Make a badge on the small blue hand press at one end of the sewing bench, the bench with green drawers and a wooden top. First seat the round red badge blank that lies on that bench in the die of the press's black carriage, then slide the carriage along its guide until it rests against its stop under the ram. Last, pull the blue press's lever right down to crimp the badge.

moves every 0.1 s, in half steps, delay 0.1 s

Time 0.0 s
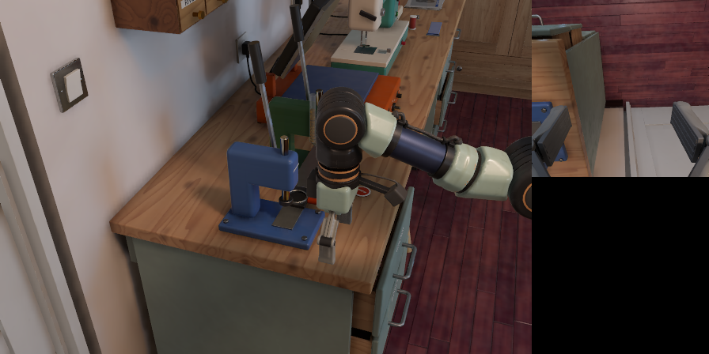C533 R527653434500600500465500406096e600618426

hold
B503496500
B509486500
B518473500
B525463500
B530457501
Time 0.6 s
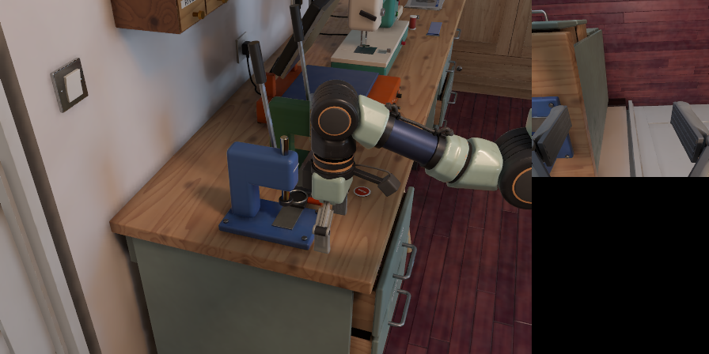C533 R525653443500600500465500406096e598618433

B531455501
B528458500
B522467500
B514479500
hold
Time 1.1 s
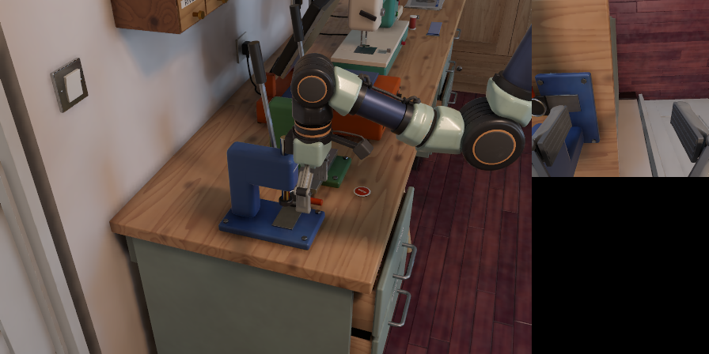C533 R519653469500600500465500406096e592618459

hold
hold
hold
hold
R502502503
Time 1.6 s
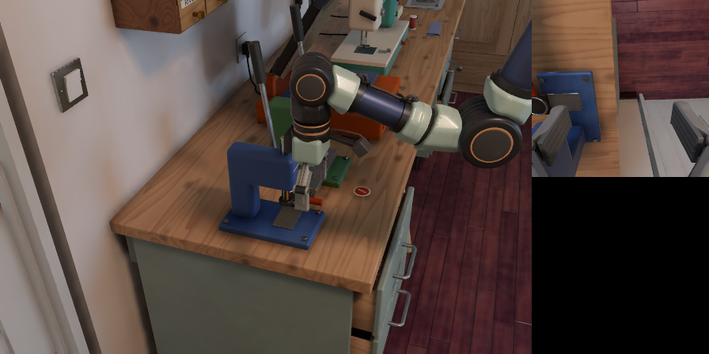C533 R519653469500600500465500406096e591618461

R513510520501500502500
R526520543502500506494
R540530565503500508500
R549536578504500509488
R553540585505500511500
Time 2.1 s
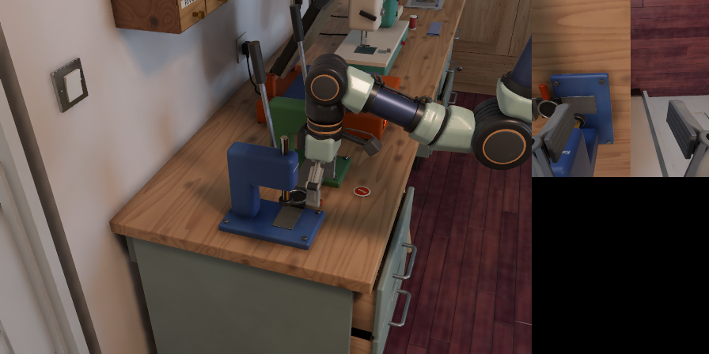C533 R525659480496600501465500406089e598620462

R553542585505500511490
R552542586507500510500
R552542586507500510490
R550542584507500510500
R549544585507500510490
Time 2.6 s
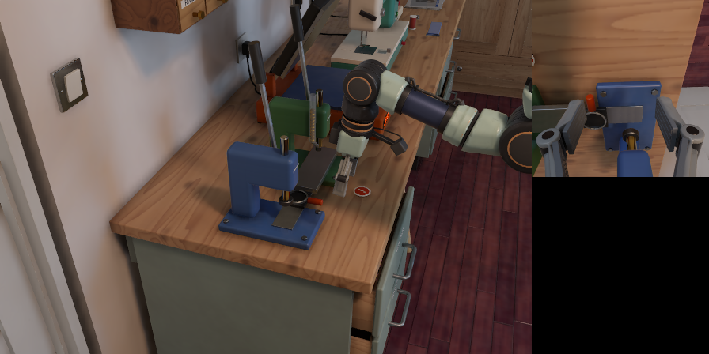C533 R541671506485599505465499406068e613622461

R547546586507500510500
R547548586507500510492
R545548587507502510500
R541550588507502510500
R533552583505500508500
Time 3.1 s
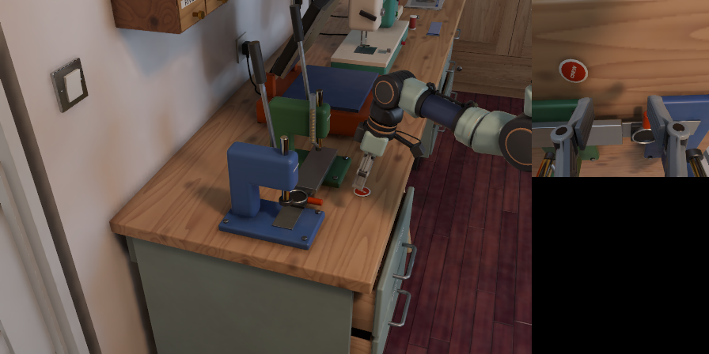C533 R553684529475596508465499406055e613622463

R522552574505500508500
R509544554
R499532532
R494516513
hold
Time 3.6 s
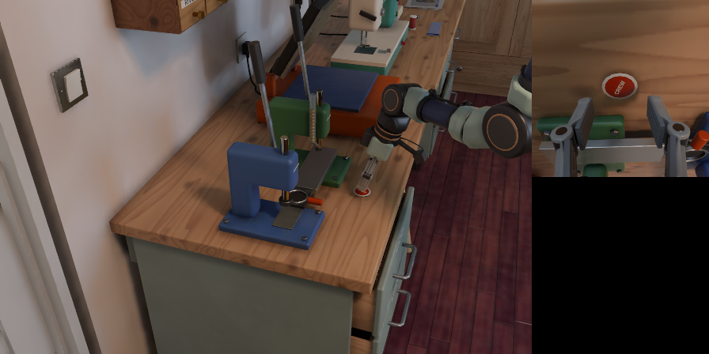C533 R556694541471595510465500406055e610621470

hold
hold
R497508502
R492518503
R489520502
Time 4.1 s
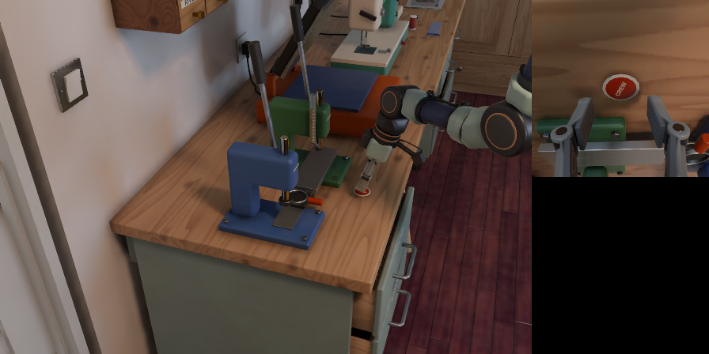C533 R555697542472595511465500406054e609620472

R494518502501502502500
R497514502
R498512501
R498508501
R500506500500500500479
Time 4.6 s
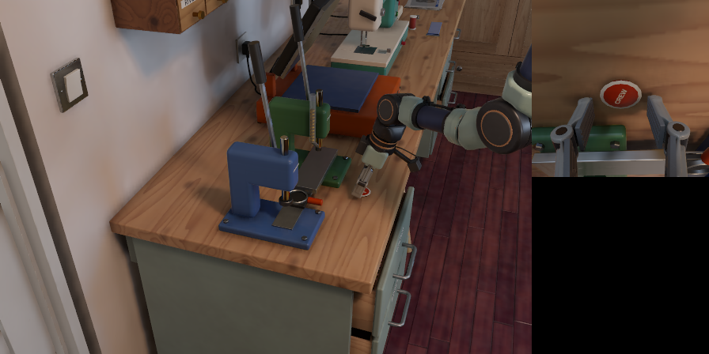C533 R553700542471595511465500406055e608620473

R499504498
R497502499
hold
hold
hold
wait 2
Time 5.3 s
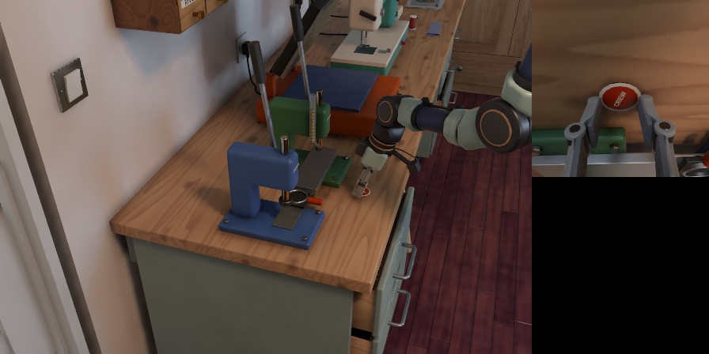C533 R553701542471595511465500407037e607620473

R498480497
R492458491
R479446471
R464444452
R453452435
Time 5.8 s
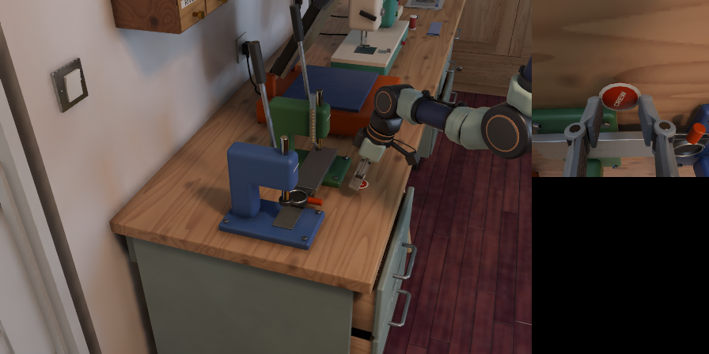C533 R550692538471595512464501407037e609621470

R447466430
R449480433
R454490437
R465496454
R477498469
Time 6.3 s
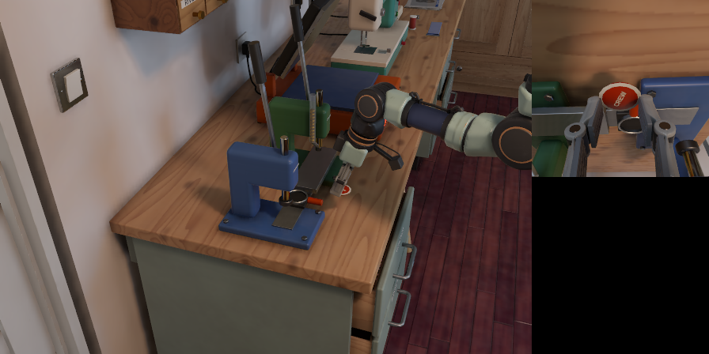C533 R537685520471595512464501407037e611621463

R490498488
R497500495
hold
hold
hold
R478500510
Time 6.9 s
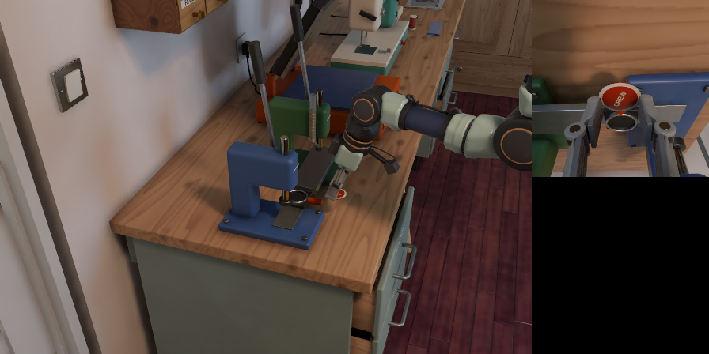C533 R535685518471595511464500407037e611622463

R453500519
R439500523
R440504522
R445504522
R449506521
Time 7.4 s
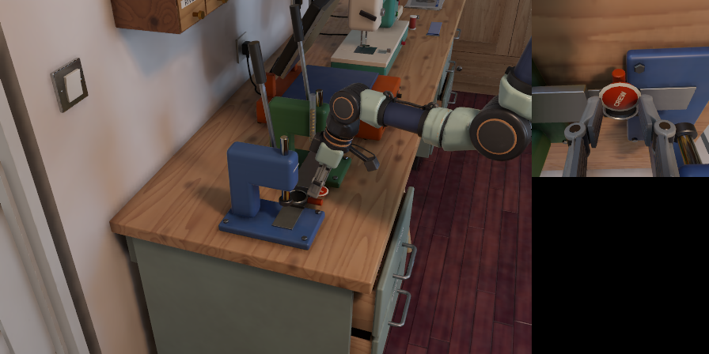C533 R524686522471595511465500407037e601620470

R460512516
R467514512
R477516508
R487518506
R497518502
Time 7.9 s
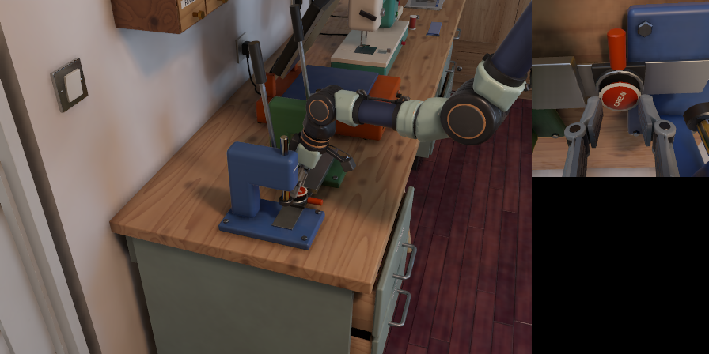C533 R513689526471595511464500407037e591616477

R498512501500498500510
R500506500500498500509
R500502500500500500500
hold
hold
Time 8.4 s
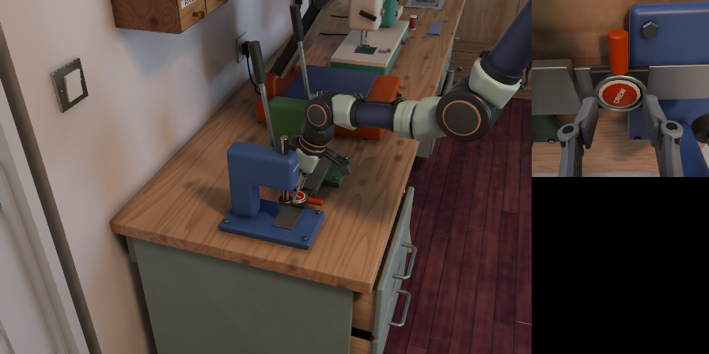C533 R512692527471595511465500406046e589615478

hold
R516488492499500503500
R534480487501500504492
R552490480502500506500
R553502479502500506490
R548516483503500505500
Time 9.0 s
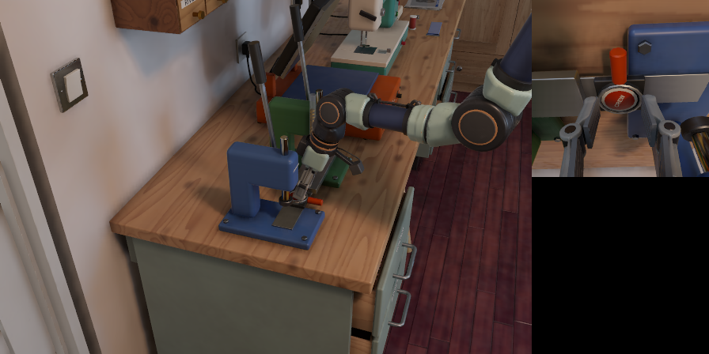C533 R518689524468594512465500406039e597619473

R531524489
R516522495502500503500
R506516498499500503471
R504510499
R500504500
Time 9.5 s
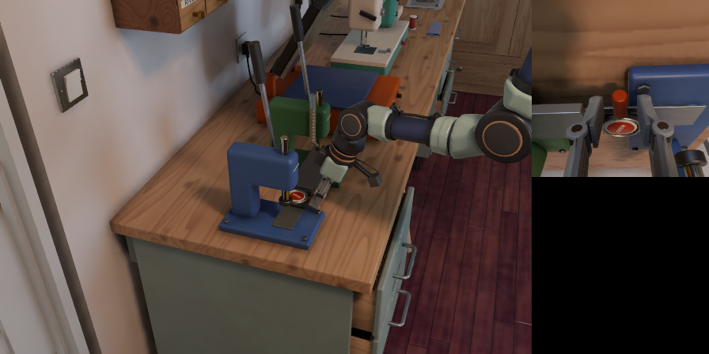C533 R526694521465593513465500406025e605621468

hold
R500502500
hold
hold
R495502484
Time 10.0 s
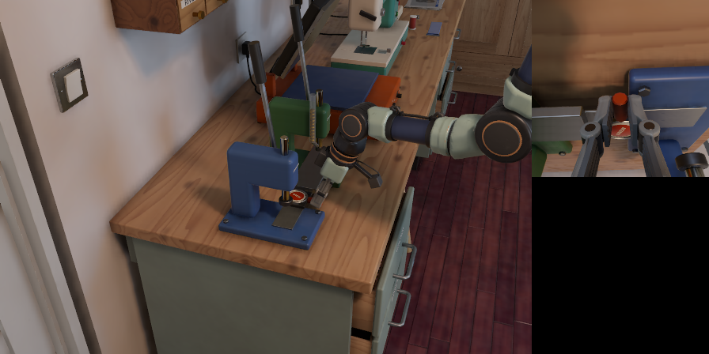C533 R526694521465593513465499406015e605621468

R488502467
R478502445
R474502431500500500500
R474502431
R476502434
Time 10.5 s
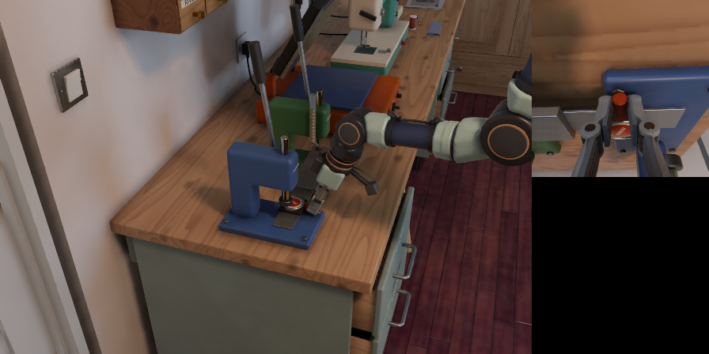C533 R523694513465593514464500407015e606621465

R478502445
R482502454
R487502466
R490502471
R489502469
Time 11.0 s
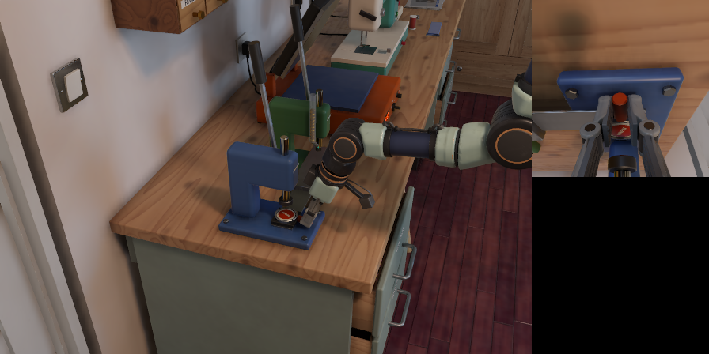C533 R520694504466593515464502407015e607621463

hold
hold
R495502484495498503506
R499502496495498503520
R499502498
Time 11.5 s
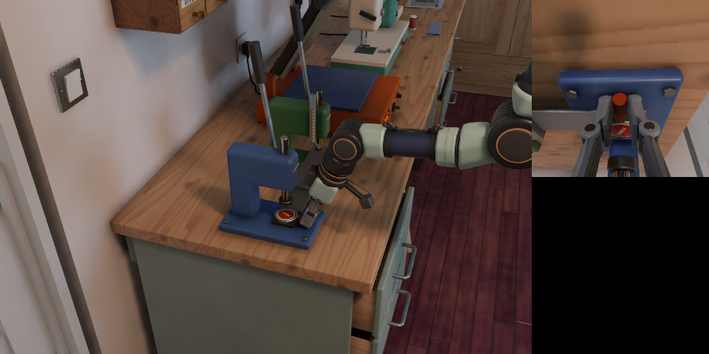C533 R519694503465593515465502406019e607621463

hold
hold
hold
hold
R513476498499498503500
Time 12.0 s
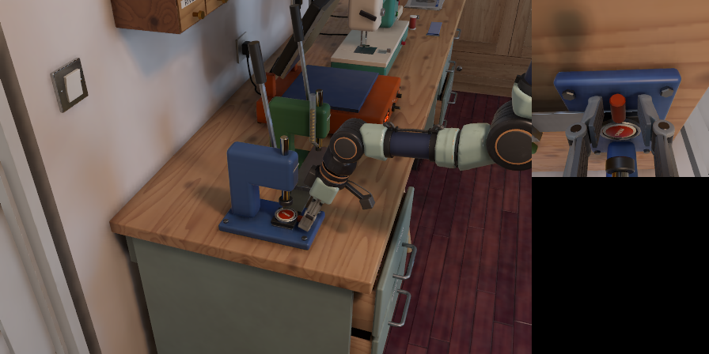C533 R519695503465593513465500406036e607621463

R526450500499496506500
R536428507499490510503
R531408518499486517506
R526398526500484519500
R520398530500482519504
